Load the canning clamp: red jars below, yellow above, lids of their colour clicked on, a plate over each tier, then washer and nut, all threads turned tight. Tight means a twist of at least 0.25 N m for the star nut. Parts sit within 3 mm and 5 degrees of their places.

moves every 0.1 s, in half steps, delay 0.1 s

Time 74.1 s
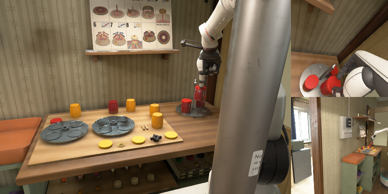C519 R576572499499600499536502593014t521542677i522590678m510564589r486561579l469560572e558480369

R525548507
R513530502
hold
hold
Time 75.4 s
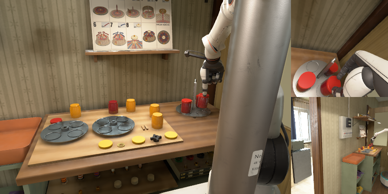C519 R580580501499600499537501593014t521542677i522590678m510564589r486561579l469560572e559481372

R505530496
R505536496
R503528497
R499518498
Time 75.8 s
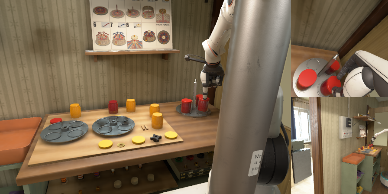C519 R581586500499600499537501593014t521542677i522590678m510564589r486561579l469560572e560482374

R494512500
hold
hold
hold
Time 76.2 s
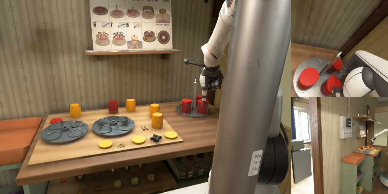C519 R580589501499600499537501593014t521542677i522590678m510564589r486561579l469560572e560482375

R500498497t502518495i503483495m500500501r500499501l501499501
Rt501509497i501491497m499501505r500499502l501498505
Rt500499499i500501499m499499512r500498507l501497509
Rt500496500i500504500m499498513r500498508l501498507
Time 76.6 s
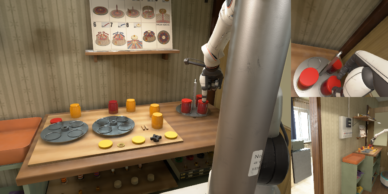C519 R580589501499600499538501593014t521542676i522591678m509563595r486560583l469557577e560482375

Rt500495500i500505500
Ri499503500m500499505l500500502
Rt500499500m500500503r500500503l500500502
Rl500500502
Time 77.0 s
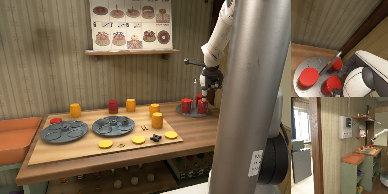C519 R580589501499600499538501593020t521537676i521595678m509561604r486558589l469556581e560482375

Rm500501501r500500503l501500502
Ri500499500r500500503
R500496497r500499502l501499502
R500492497r500499502
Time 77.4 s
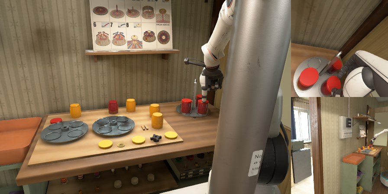C519 R580589501499600499538501593020t521538676i521596678m509562605r486558593l470556584e560482375

R497482497
R495468497
R482448492500496500500
R467426484500492500500
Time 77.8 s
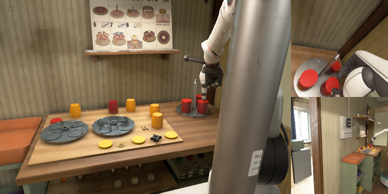C519 R578582500499600499537501593019t521538676i522595678m509562605r486557594l470555585e559481371

R452422478500490500500
R439436473500486500500
R423462469500482500500
R407486464498478501500
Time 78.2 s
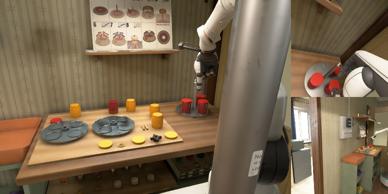C519 R565569495500600501527499596019t521538676i522595678m509562605r486557594l470555585e556478361

R401504462498478501500
R399512463498478501500
R395512464498476501500
R392512464498474501500
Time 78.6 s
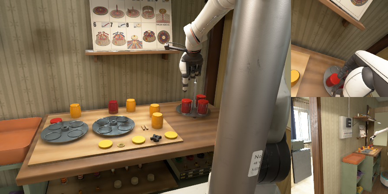C519 R543571487501600500510500599019t521538676i522595678m509562605r486557594l470555585e554477355

R393512466500476503500
R396512469498476504500m499500500
R396512472498476504500
R391514473498476501500
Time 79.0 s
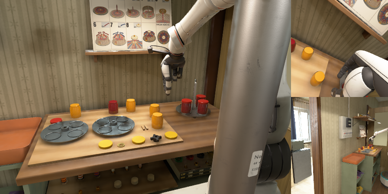C519 R521573480500600500492500600019t521538676i522595678m508562605r486557594l470555585e552477353

R390514474498476501500
R391512476500476503500i501500500
R391512478500476503500
R391512478500476503500
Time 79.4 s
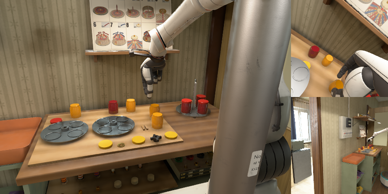C519 R497576475501600500475500597019t521538676i523595678m508562605r486557594l470555585e549477355

R392512483500476503500
R392512483498476504500
R389512485498474504500
R393512487500476503500
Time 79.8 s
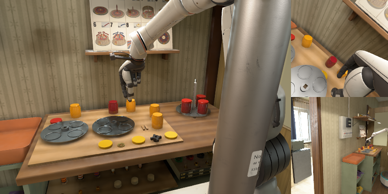C519 R474578472501600499458501591019t521538676i523595678m508562605r486557594l470555585e543479362

R392512488500476503500
R391512491500476503500
R390512492500476503500
R391512494501476504500
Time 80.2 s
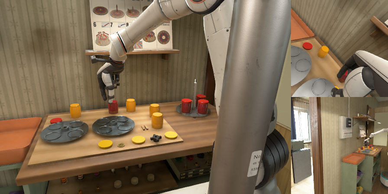C519 R453581470502600499444502583019t521538676i523595678m508562605r486557594l470555585e536482368

R391510497501476504500
R392510498500478503500
R390510498500478503500
R389512501501476504500
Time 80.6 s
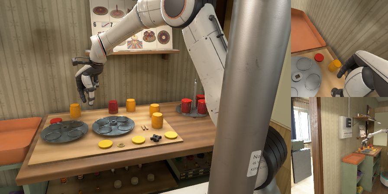C519 R429583470502600499430502572019t521538676i523595678m508562605r486557594l470555585e524489376

R394516503501476504500
R398526504501478504500
R403538508501480504500
R412550508501482504500
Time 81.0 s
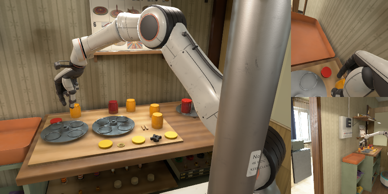C519 R403589471501600499418502557019t521538676i523595678m508562605r486557594l470555585e507506387

R430550508500484503500
R450538504500488503500
R473520502501494504500
R490506501
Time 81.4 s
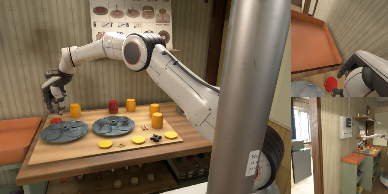C519 R391597472501600499413502549019t521538676i523595678m508562605r486557594l470555585e498518392

hold
hold
hold
R503498500
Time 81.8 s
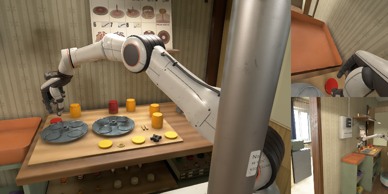C519 R391597472500600499413500549019t521538676i523595678m508562605r486557594l470555585e499518392

hold
R504496502
hold
R506498500
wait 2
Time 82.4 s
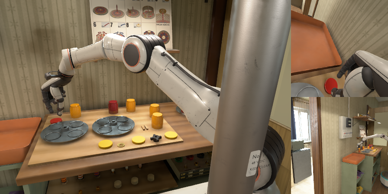C519 R391597472500600499413500549019t521538676i523595678m508562605r486557594l470555585e499518392

R500514500
R500530500
R502536499
R503526497
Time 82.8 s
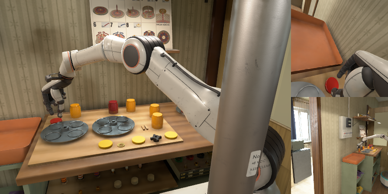C519 R391602473500600499413501549019t521538676i523595678m508562605r486557594l470555585e498520393

R503512497i499500500
hold
Rt500501500
Rt500500501
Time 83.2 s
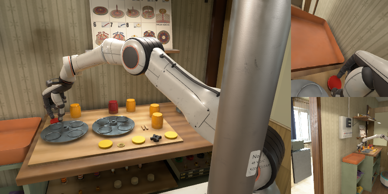C519 R391604472500600499413500549019t521538677i522595678m508562605r486557594l470555585e498520393

Rt500500501i499500500m501500500
Rt500499500i498500500
Rt500500499
R502500499
hold
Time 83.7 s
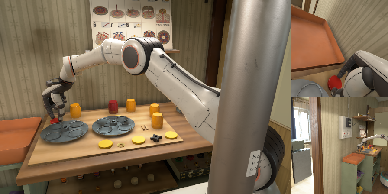C519 R391605472500600499413500550019t521538676i521595678m509561605r486557594l470555585e498520393

Ri500499500
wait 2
Rt500504500i500495500
hold
Ri501494500
Rt500503501i501494500
Rt500499500i501494500
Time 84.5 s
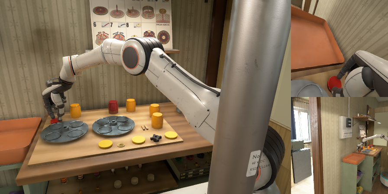C519 R391604472500600499413500550014t521541677i522591679m509562605r486557594l470555585e498520393

Rt500501500i500497500
Rt501507498i501491497m500500499r500500498l500500499
Rt501515496i502485495m500500496r500500496l501500496
Rt502520494i503480493m500499495r500500496
Rm500500495r500500496l501501496
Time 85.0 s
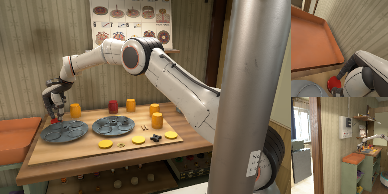C519 R391604472500600499413500549014t521540677i522590679m509562603r486557591l470555582e498520393

Rm500500495r500500496l501501496
Rm500500496r500500496
Rm500500496r500501496l500501497
Rm500500496r499501496l500501497
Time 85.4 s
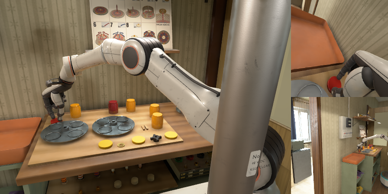C519 R391604472500600499413500549014t521540677i521589678m509562597r486557587l470556578e498520393

R503498497m500500496r499501496l500501497
Rm500500496r499501496l500501497
R503496497t501517496i503483495m500501496
R504492499t501512498i502489497r500502498l500501498
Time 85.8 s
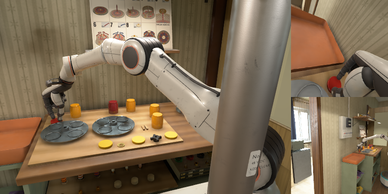C519 R391604472500600499413500549014t521540677i521589678m510562592r486558581l469558574e498520393

R504482499t501510498i502490497m499502498l500501499
R507466499r500502499
R515446502501502502500
R529428506500506500500
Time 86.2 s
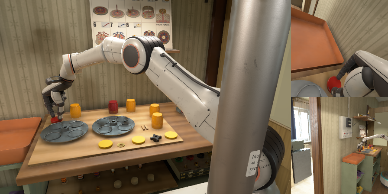C519 R392600472500600499413500550016t521540677i522589678m509564589r486560580l469559572e500517392

R545420509500508500500
R557426511500510500500t501511497
R571444515500512500500t501513497i501488497
R588468519499516498500t501515496i502486496
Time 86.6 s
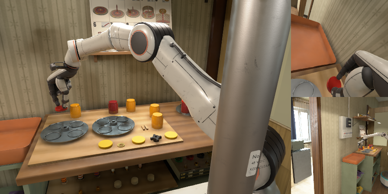C519 R402584475499600500417499555016t522540677i522589678m509564589r486561580l469559572e508506388

R599484522499518498500t501517495i502484495
R603490524499518498500t501518495i502482494
R605492523499518498500t502520494i503480493
R602492523500518497500i503480494
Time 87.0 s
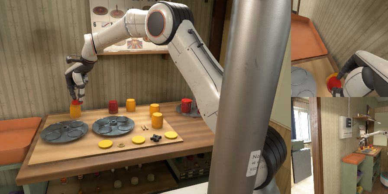C519 R423581480499600499425499566015t522540677i521590678m509564589r486561580l469559572e519496385

R602492523500520497500
R603492524500520497500
R603492524500518497500
R606492524499518498500
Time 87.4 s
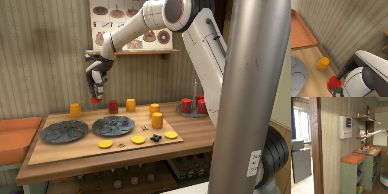C519 R445580485499600500436499576015t522541677i521590679m509564589r486561580l469559572e529489380

R602492523499518498500
R595492521500518497500
R580494518500514497500
R557496514500510497500
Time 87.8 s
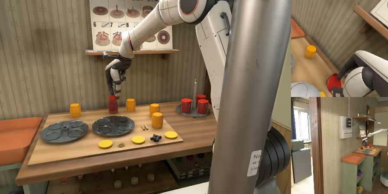C519 R466579490499600500446500584015t522541677i521590679m509564589r486561580l469559572e536486377

R532496506500506497500
R514498501
Rt500514497i502485496
Rt500509498i501490497r499501499
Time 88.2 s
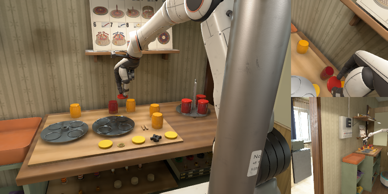C519 R471578492499600500449500586015t522541677i521590679m509564589r486561580l469559572e537485377

hold
R493500504
R479506513
R461514526
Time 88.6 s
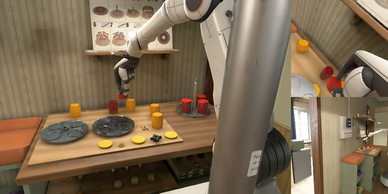C519 R471578492500600500449500586015t521540677i521590678m509564589r485561579l469559572e537486378

R444518536
R444524536t501511497i502489497
R457528527t501513497i502487497
R478528514t501515496i502486496
